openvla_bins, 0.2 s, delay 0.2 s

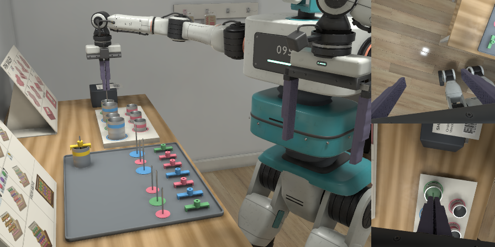R -314 -145 1615, 1 94 35, 96 -10 26, 2. L 244 37 742, 1 94 35, -65 -26 71, 128. Base. Camera 1351, -1 -94 -35

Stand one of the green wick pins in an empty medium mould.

128 135 131 128 128 128 49 128 128 128 128 128 128 255 128 128 128
